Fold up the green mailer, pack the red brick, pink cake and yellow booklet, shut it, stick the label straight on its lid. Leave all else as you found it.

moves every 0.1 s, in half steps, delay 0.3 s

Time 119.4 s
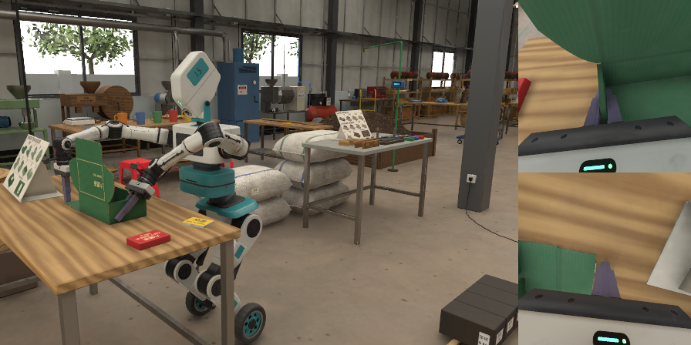C512 R278635733500600500426500568000e314559798 L359631656449566445427500568009e453548667

R513506488
R515506484
R512506486 L502514496
R509506492
R507498493
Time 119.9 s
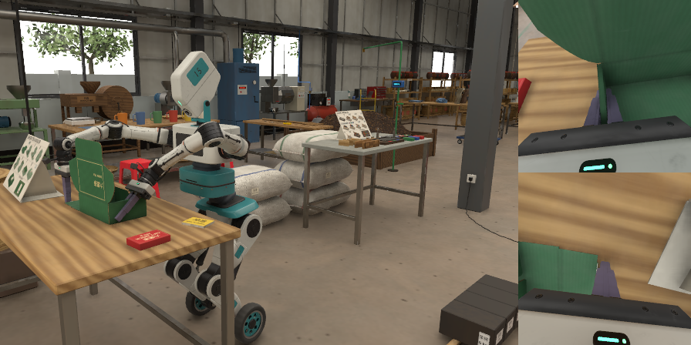C512 R279635732499600500427499569000e314559797 L359631656449566445427500568009e453548667

R507486493
R509470489e506480497
R513458488
R518456484
R522456480
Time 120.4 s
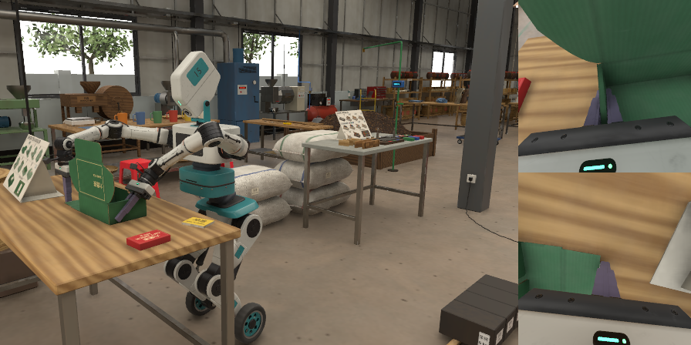C512 R280634731499600501427499569000e314558797 L359631656449567445427500568009e453548667

R528458474
R532462470497500497516
R532476470489500494500
R531494469476500486532
R527520470465500483500
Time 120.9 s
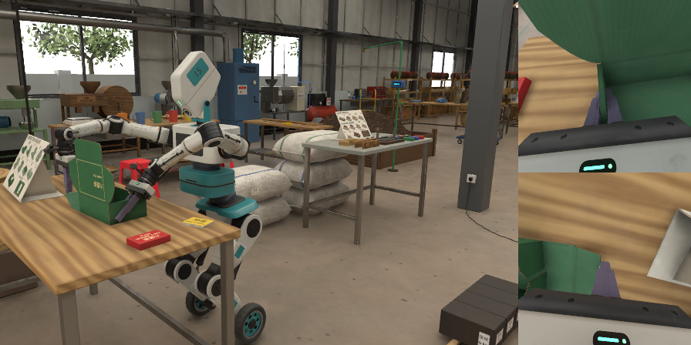C512 R282623728499600501427499568000e316552795 L359631656450567445426500568009e453548667

R521538475462502486500
R513538482466506496500
R506538486471508510500
R503536489475506515500
R503538492481504512500e497508541
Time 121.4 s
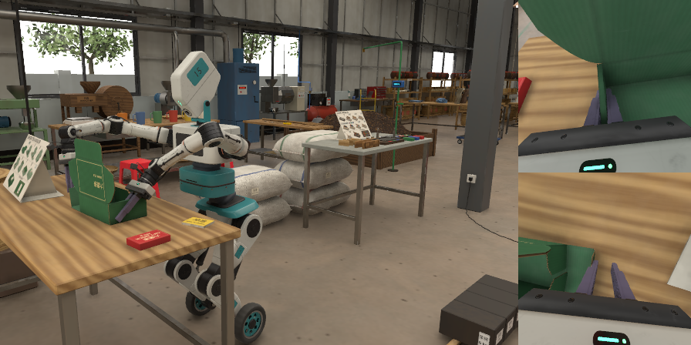C512 R290622721508597478429521567032e313555805 L359631656449566445426500568009e453548667

R503530492488504508500e499504523
R509514492
R510496490501500501500
R512478489504498502500
R518458484501500504500
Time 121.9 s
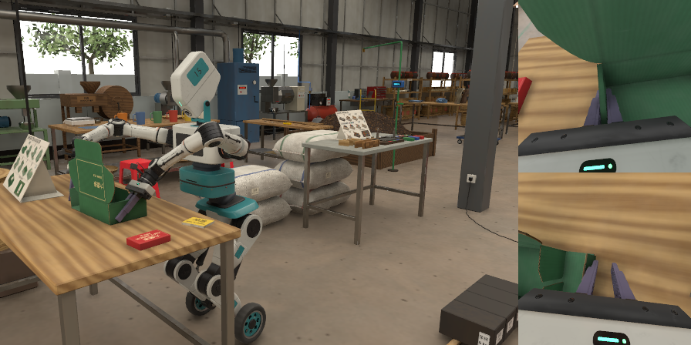C512 R291631718496591458430528566031e311559819 L360631656450566445426500568010e453548667

R522450480498502507500
R528450474498500507500
R534454466497500508500
R540462460494502508500
R543472458493502507500
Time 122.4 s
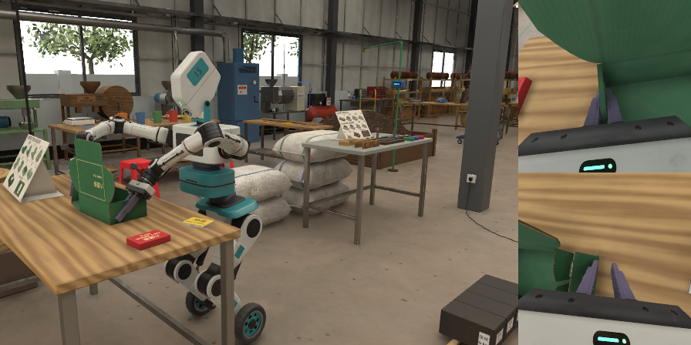C512 R293624716493591458430525567031e312555818 L360631656450566445426500568009e453548667

R544484456493502507500e509476475
R545494455491502508500
R534502466494502505500
R513508485
R500510497501500499500
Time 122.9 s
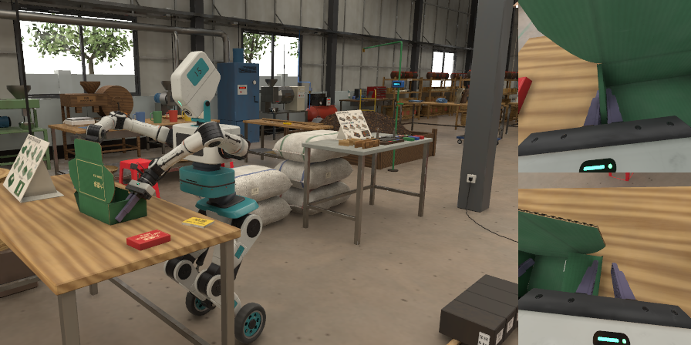C512 R304613706484586452429524566032e314548813 L360631656450566445426500567009e453548667

hold
hold
R502516493501500501500
R508520488500500503500
R508524488498502504500
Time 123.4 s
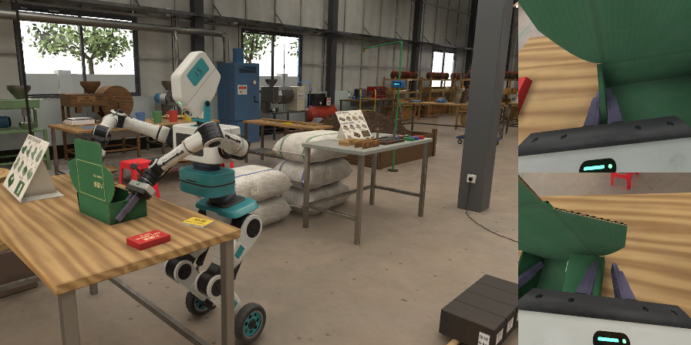C512 R309611701482584449429525566032e315547810 L360631656450566445426500567010e453548667

R506524489496504507500
R509524486497504511500
R513524482499504517500
R508530488501506524500
R499532493499506528500
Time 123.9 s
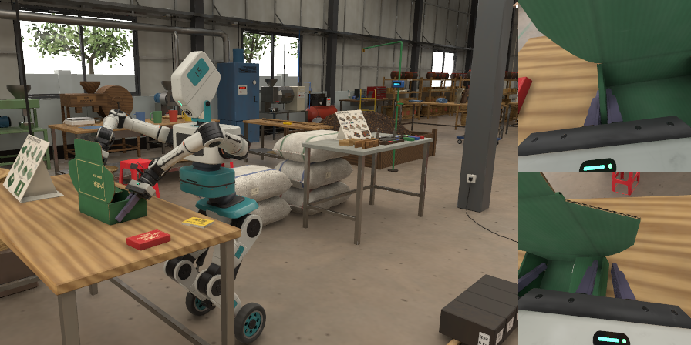C512 R312613699479581445429526565032e315547809 L360631656450566445426500567010e453548667

R494538497498504530497
R492538497498502530500
R490542495498502530504e506516459
R489540497498502527490
R489532502499502517493
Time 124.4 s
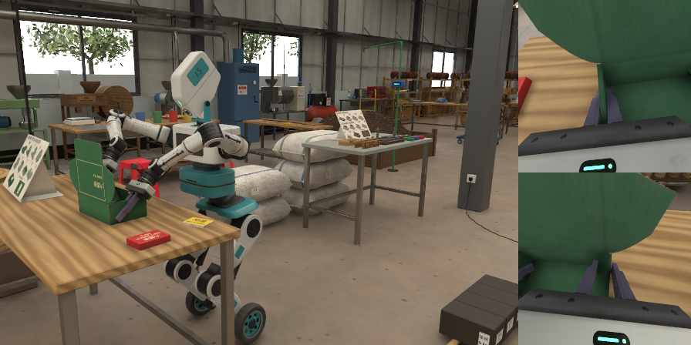C512 R315619696460572443427512567032e316547801 L360631656450566445426500567010e453548667

R488528508498502507485
hold
R494516500
R496512498
R496510498
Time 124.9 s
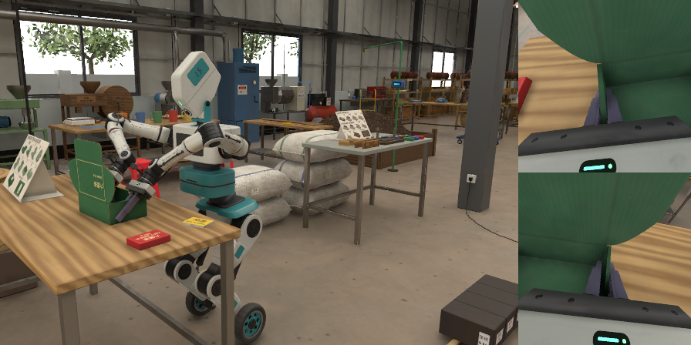C512 R313626697447561441426501568010e317551795 L360631656450566445426500567010e453548667

R496508498
hold
hold
hold
R497522500
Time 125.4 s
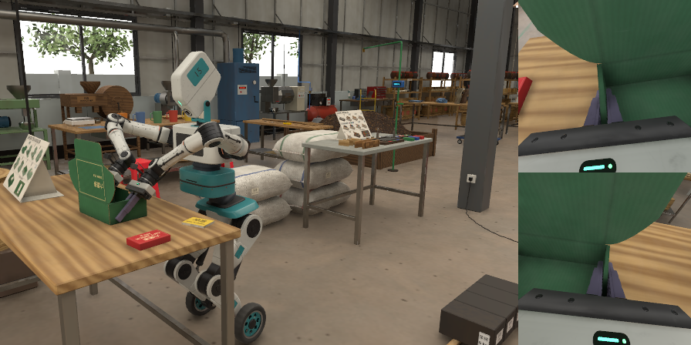C512 R313626697446561441426501568009e317551795 L360631656450566444426500567010e453548667

R496536501
R497550503
R497554506
R497560506
R497568508
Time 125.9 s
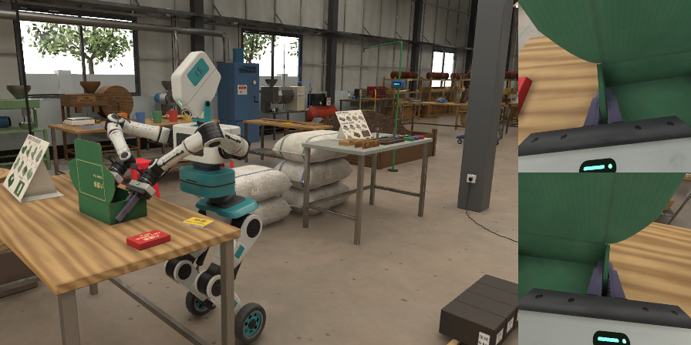C512 R313627697446560441426501568009e316552794 L360631656450566445426500567010e453548667

R496562507
hold
hold
hold
L497512497
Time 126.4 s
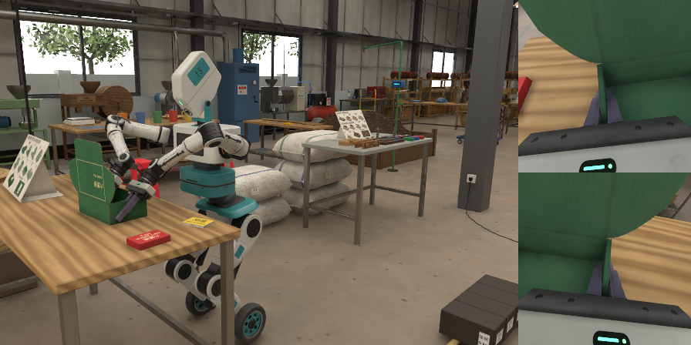C512 R313631697449564443426501568010e316553794 L360631656449566444426500567010e452549667

hold
R491554505494502505500
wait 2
R491540505 L497504497
R491526505 L497496497493502504521
R490512504 L496494496
R491498503493502510520 L499488499
R491496503 L508456506499500501500
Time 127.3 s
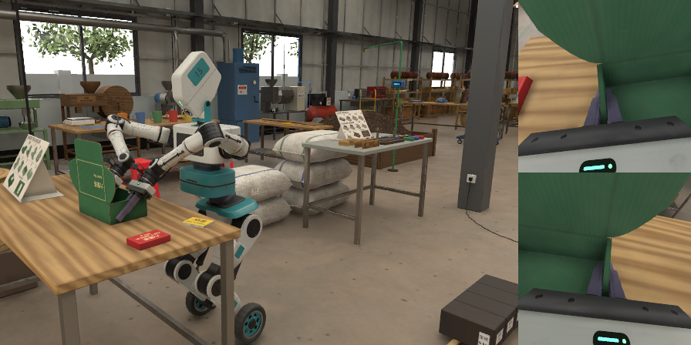C512 R313631697449565444426500567010e317552794 L360631656450566444426500567009e453549667

R493494504494502505500 L519424518503500497500e532444511
R504464510500500500500e504472513 L526414519506500495500e542436516
R518428519506500497500e510444526 L531424512509500492540
R525410526509500495500e513438537 L540446484510500490540
R520416533510498488470e511446550 L550472457510500490540
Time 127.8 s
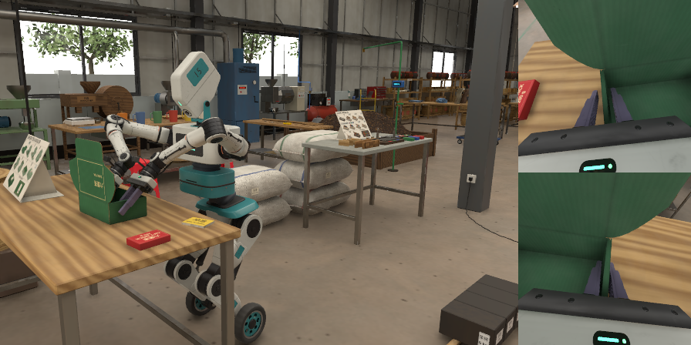C512 R313630698448564443427500568015e316552795 L361624657450566444426500567030e457542668

R504432545512492472500 L555492435510500490540
R491446558513486458500 L558502424510500490540
R481452567512482448500 L558506421510500490540e570540481
R476454574511482444500 L561506422512500489540e561542484
R475452576511480441500 L562506420512500489525e550532492
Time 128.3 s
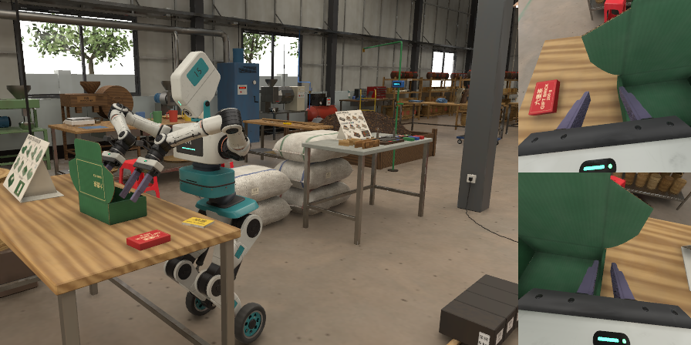C512 R317610707458574448425504566026e318539809 L374609651456575452426500568070e474536669

R478456573509480445500 L559504420510500490500e540520499
R487472545506486465500 L560506420509500489500
R497490514 L559504423509500489500
R500498500500500497500 L559508426509500489500
L554514428510500490500
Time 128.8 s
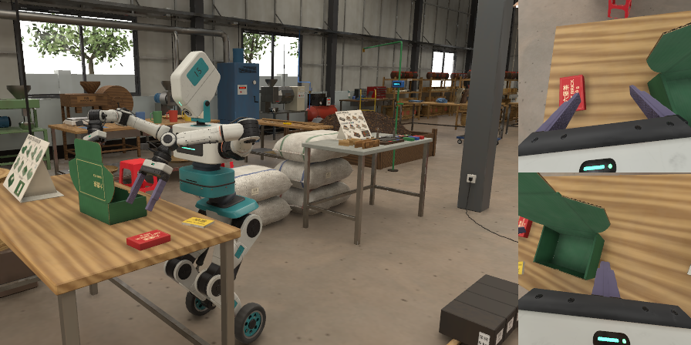C512 R312597727509588453425537554000e315547832 L391611629463584461427499568119e490545666

L537534443507500493500
L521550458503500494500
L509536478
L502512493
hold
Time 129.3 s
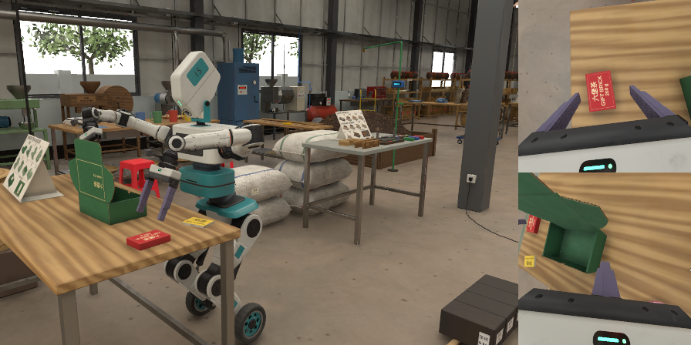C512 R311595728515587454426541553000e315548833 L405615610470590469427499568119e493550664

hold
L500500500
hold
R500498500 L501498501
R501498501
L501500501
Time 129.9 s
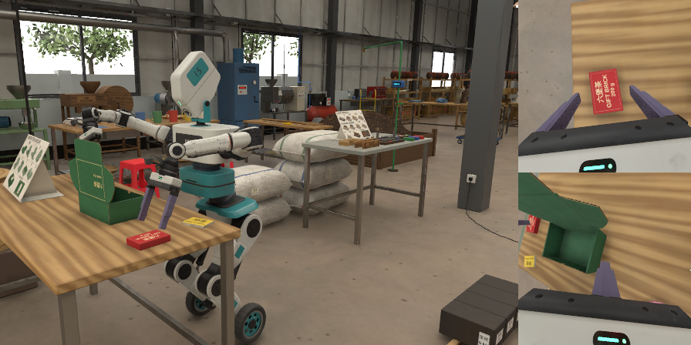C512 R311595728515587454426541553000e315548832 L407619607471591469427500568119e492552664

hold
hold
L494534497500498500500
L490568493
L492572491
L493554493
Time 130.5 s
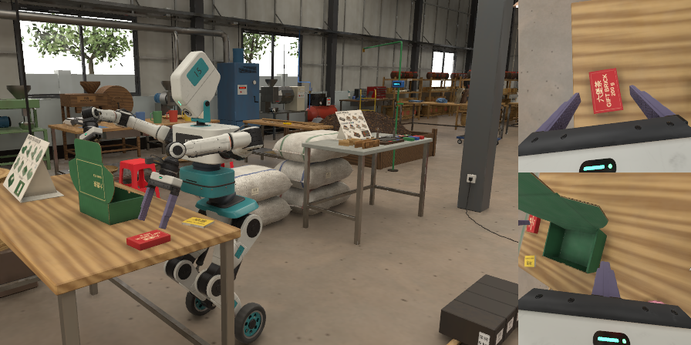C512 R311595729515587454426541553000e315548833 L407619607471591469427500568119e492552664

L497528497
hold
L500500500
L500500500500500500460
L500500500500500500460
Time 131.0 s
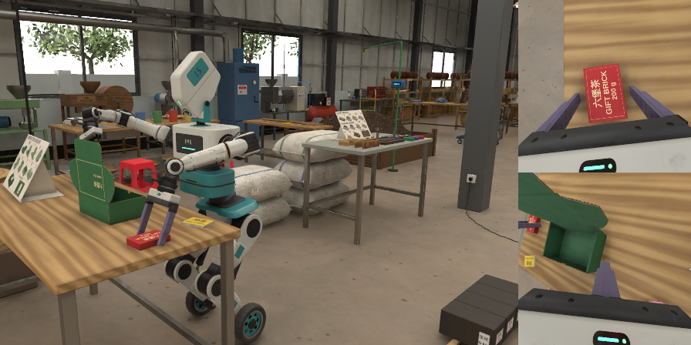C512 R311595729515587454426541553000e315548833 L405633606472591469426500568119e489557662

L500500500500500500460
L500500500500500500467
hold
hold
hold
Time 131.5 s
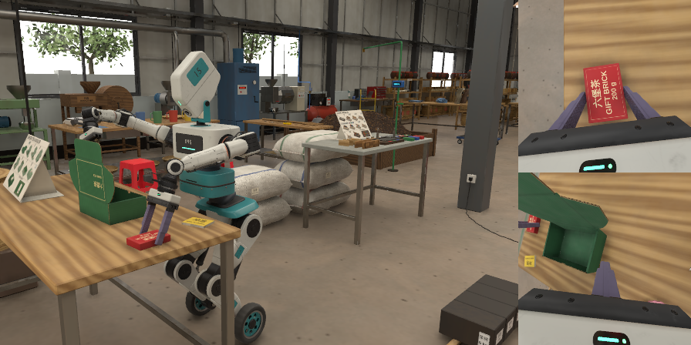C512 R311595729515587454426541553000e315548833 L405634606472591469426500568083e489557662

L500500500500500500493
L499494501500500500504
L496462507
L489428518
L476432547
L461458572
L455472583
L454474589
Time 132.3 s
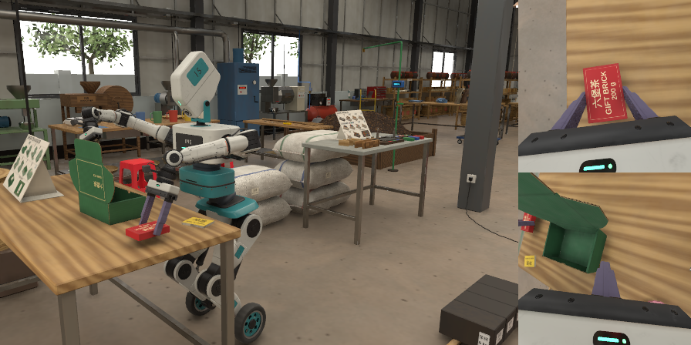C512 R311595729515587454426541553000e315548833 L404624609472591469426500567084e489554663

L453474590501500501500
L454476589
L454476589e461468509
L453476590e454464512
L453474590
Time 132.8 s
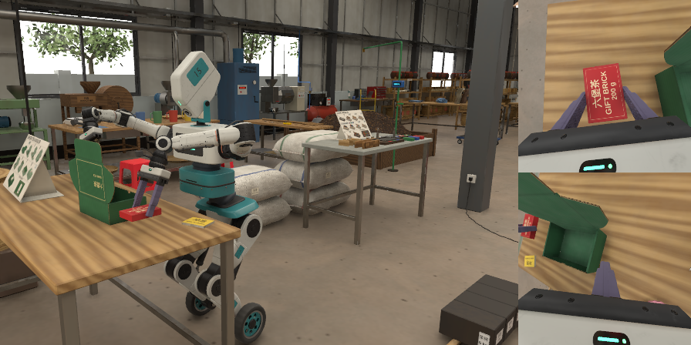C512 R311595729515587454426541553000e315548833 L391616632472591469426500567084e485548664

L453474587
L452474589
L453476590
L454476589e440466529
L454476586
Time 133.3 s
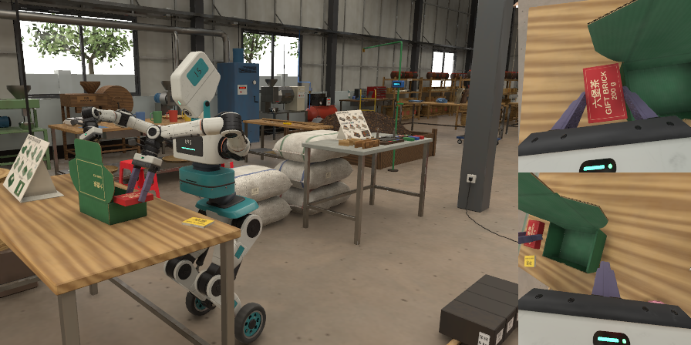C512 R311595729515587454426541553000e315548833 L378610657472591469426500567084e472539667

L453476582
L451480573
L446488550
L440500529
L430520513
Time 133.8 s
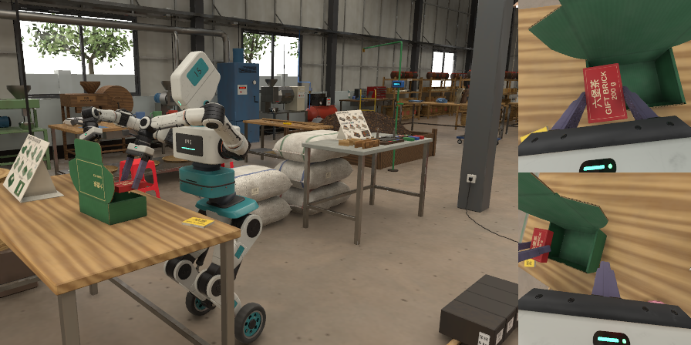C512 R311595729515587454426541553000e315548833 L365603681472591469426500567084e455531675

L428534507
L455526504
L486508502
hold
hold
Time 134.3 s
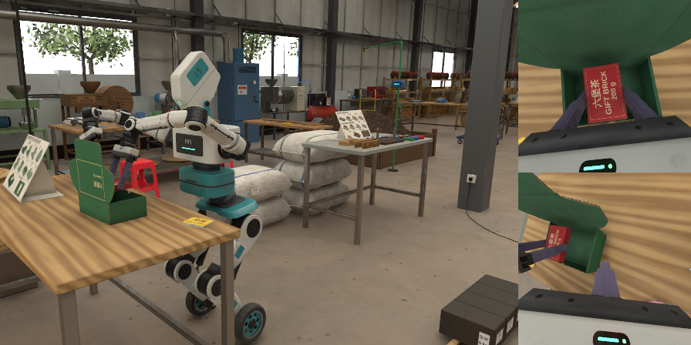C512 R311595729515587454426541553000e315548833 L347607687472591469426500567084e437534682

hold
hold
R494512541507504507540 L497538497e492508500
R490526583512508513540 L493578496
R488530596514508515540 L493594498
R488530596516508515540 L494588497
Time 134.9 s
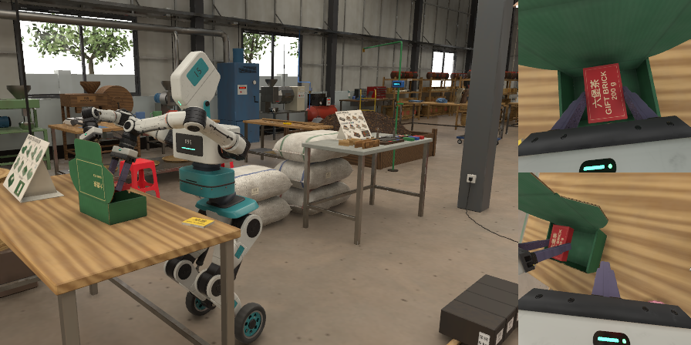C512 R311595729515587454426541553000e315548833 L346608687471591469426500567084e435535683

R490528594516510515540 L497568497
R489528597516510515540 L497544497500500500525
R488528599516508515540 L499520499
R488530596518508513540 L500498500
R488532590518510513540 L504452504
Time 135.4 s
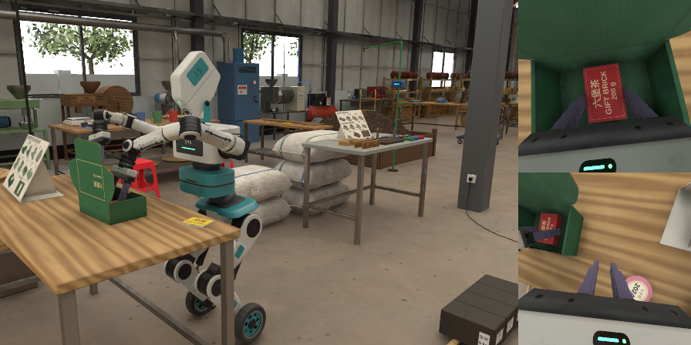C512 R308603753499594465426523563038e319555850 L345630686472591469426500567084e430544681

R490538580516510515531 L508412506
R492554559512506510500 L513396505
R493564534 L518402499500502500460e534452504
R494542514 L533424483508504503460e557466482
R498514504 L549444468515504505460
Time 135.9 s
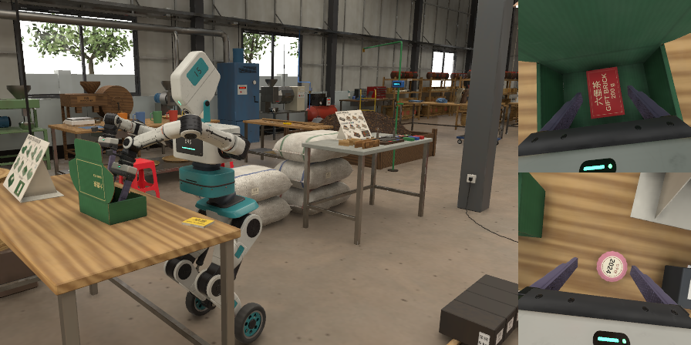C512 R305612778483596479430503572128e325567864 L345622687471591469426500567109e432541681

R501500499501500501500 L568464453519506509500
L578478443521508511460
R500498500 L583482442522508509460
L583482442522508506460
L581482441522508506460
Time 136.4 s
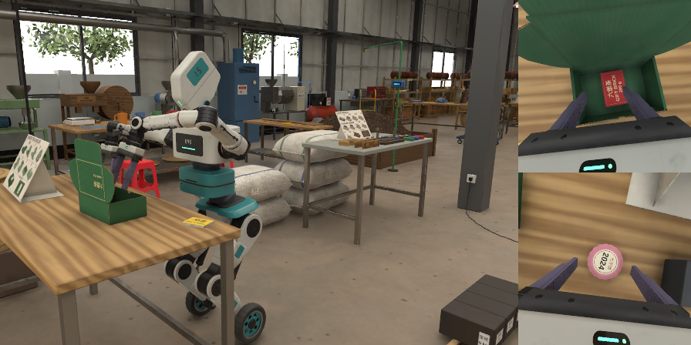C512 R304621783482597482431501572128e327571868 L355604682467592477428492569088e452534674

L583482439522508509460e602542487
L583482439522508509460e595538496
L577480445521506508500
L548490466513504505500
L515498489
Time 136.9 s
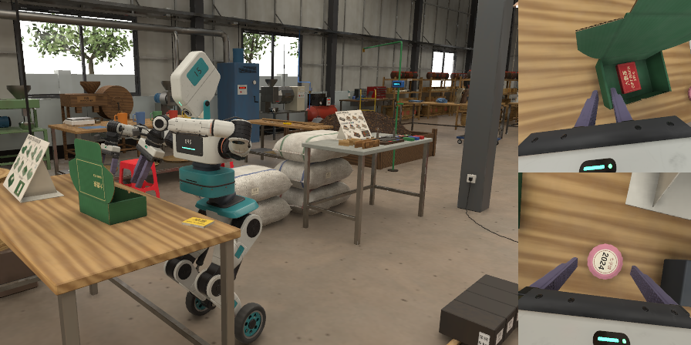C512 R304621783481597482431500572128e327571868 L380598664456590501437468571022e484546664

hold
L499500501
R500506500
R496532498
R493558498
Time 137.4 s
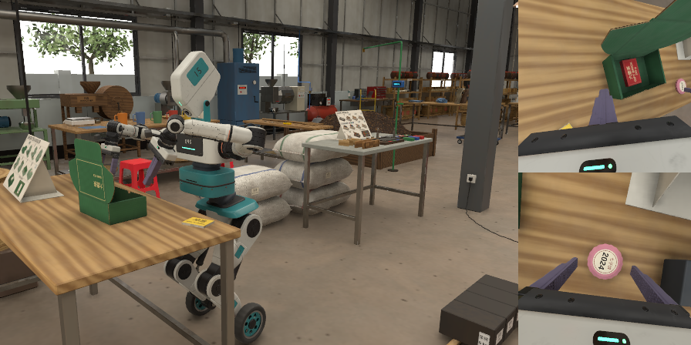C512 R304621783481597482431500572128e327571868 L391595657452587512441458569000e495551665

R493562498
R494550497
R496526498
hold
R500500500
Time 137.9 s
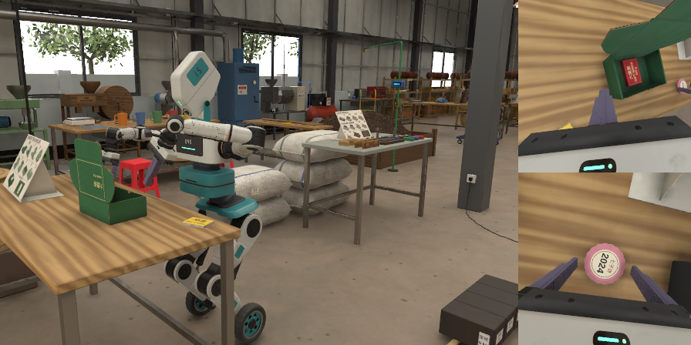C512 R302631782481597482431500572128e328573868 L391595657453587511441459569000e495551665

R500500500500500500473
hold
hold
hold
hold
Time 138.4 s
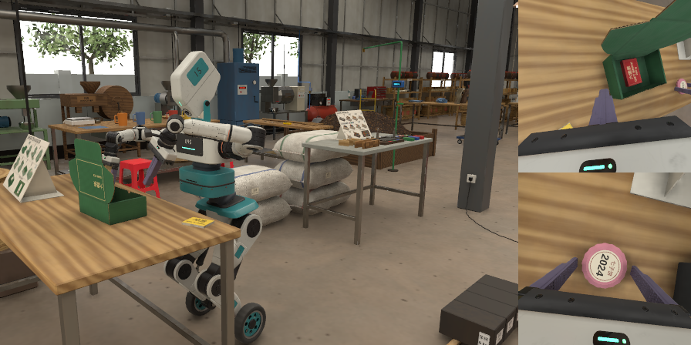C512 R302634782481597482431500572128e328573868 L391595657453587511441459569000e495551665

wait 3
R501492499
R502458490
R504428477
R509432448500498500500
R516452417e459428426
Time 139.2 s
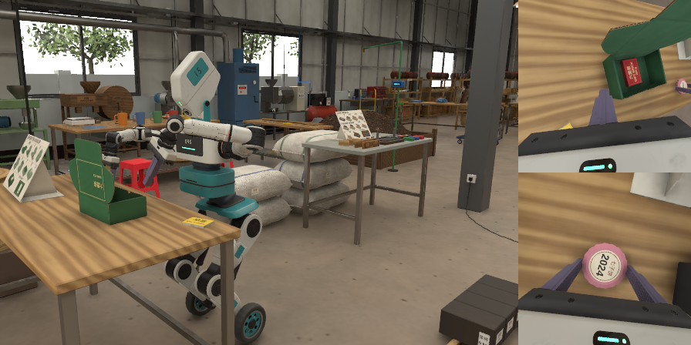C512 R302634782481597482431500572105e328573868 L391595657453587511441459569000e495551665

R521462402500498500500
R523466402499496501500
R530472403
R536474404497496500500
R543476405e494450405
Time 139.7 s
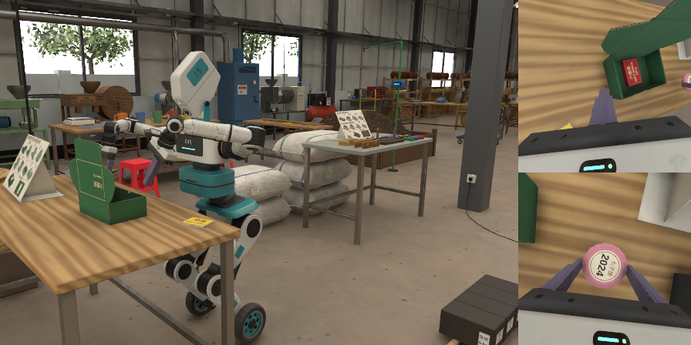C512 R305618765481597483430499572105e319558852 L391595657453587511441459569000e495551665

R547478407e501454404
R550480407e506462404
R551482408499498499500e512470404
R553482410e519474406
R556482410e525478406
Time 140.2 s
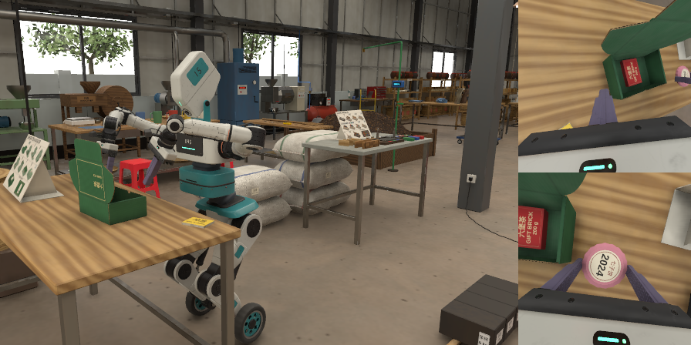C512 R315612742482597482429500570105e316543825 L391595657453587511441459569000e495551665

R556484410499496501500e530482406
R554482409e537486408
R554486409e543492411
R553490410e546500414
R547508413497498500500e545508417
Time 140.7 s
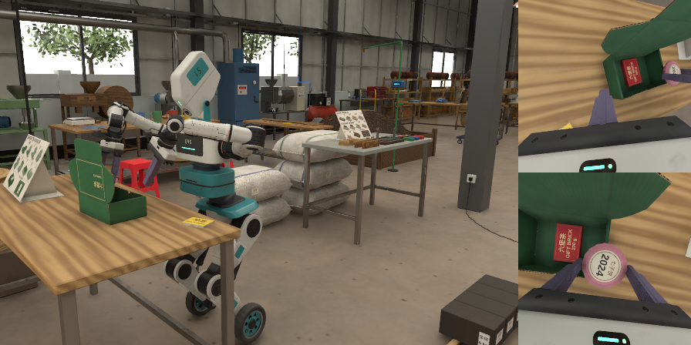C512 R331606714482597482427499569105e322536798 L391595657453587511441459569000e495551665

R540524419
R522520450
hold
hold
hold
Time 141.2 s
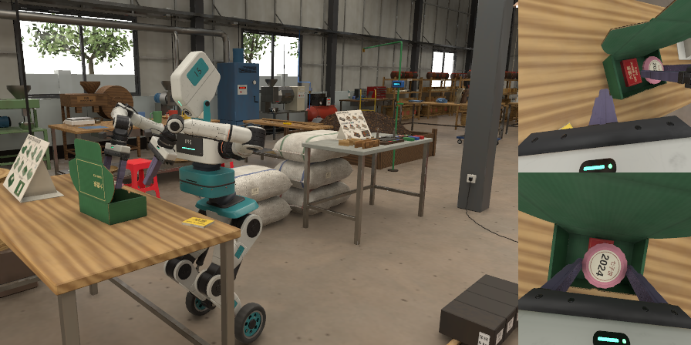C512 R344606691483597482427500568105e335537774 L391595657453587511441459569000e495551665

hold
R500500500
R499518499 L525508501499496493540
R496548496 L569524501495486480540
R496568496 L600536502494480473540
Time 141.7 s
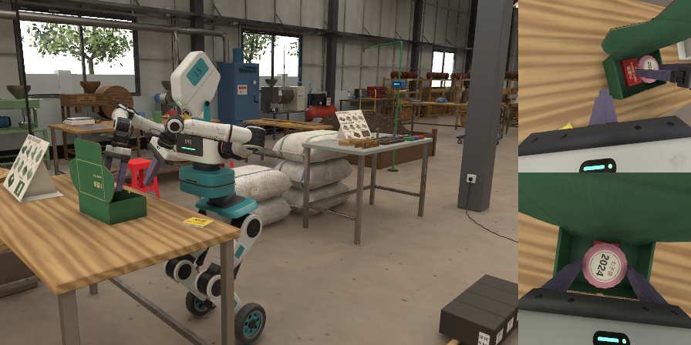C512 R346608687483596480426500568105e335538772 L391595657453587511441459569000e495551665

R496570496 L610538501493478471540
R496558496 L610538501494478470540
R497542497 L612538503494478470540e543510517
R499524499500500500523 L607540504494478470540
L599544504493478469540
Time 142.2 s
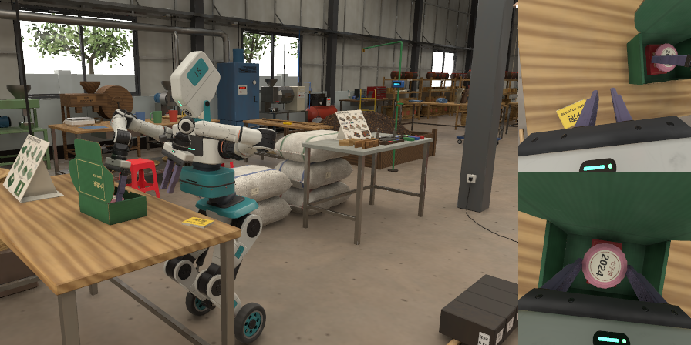C512 R345621686482597481426500568105e334544770 L410602657468595502426473562030e505553667

R500476500 L578558501495484474539
R504432504 L550576500498492486500
R501408513500500500490 L527566500
R494412522499500499490 L510532502
R480432535495498494490
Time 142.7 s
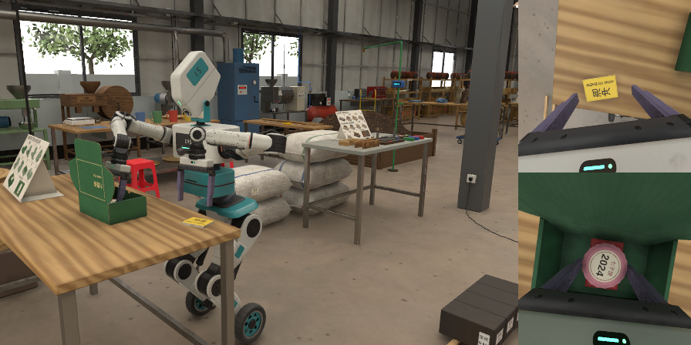C512 R345625686483597481426500568105e333546769 L437615658494600493412498547128e515558671

R461454550490496490500e456484579
R450470563489496485500e444498598 L499498499
R445476570486496483500e441514610
R442480573486494483500e448524614
R439482573486494485500e459530612
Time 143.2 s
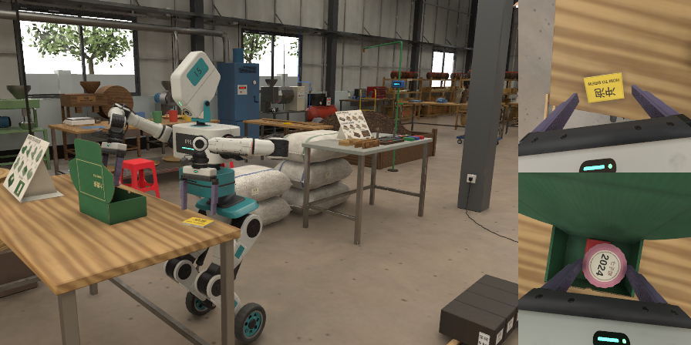C512 R339604696488596475425508566105e328538782 L440624658496600492411500546128e518562672

R439482573486494485500e471534606
R442482573488494484500
R441480574488494484500
R441480574486496485500
R454484556489496488500
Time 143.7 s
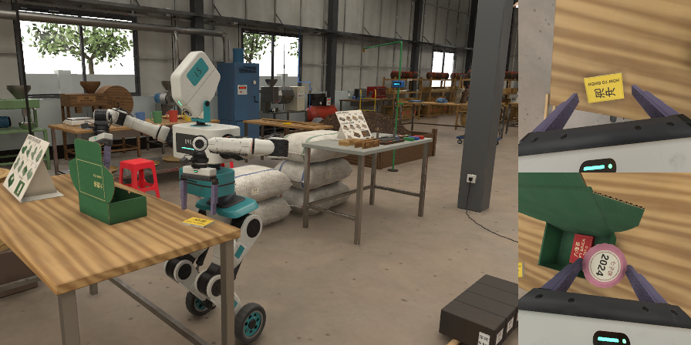C512 R324599714503593462424527560105e315544814 L440623658496600492411500546128e517562672

R478494526
hold
hold
hold
L500528500
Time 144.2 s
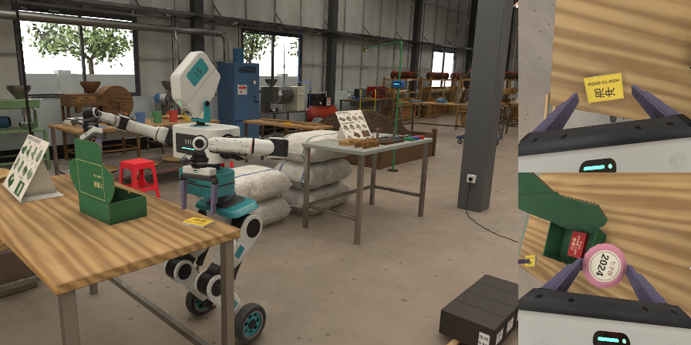C512 R311595730515587453426541553105e313554833 L440623658496600492411500546128e517562672

L500554497
L500554497
L501538499e500504500
L500520500e501494501
Le500500500
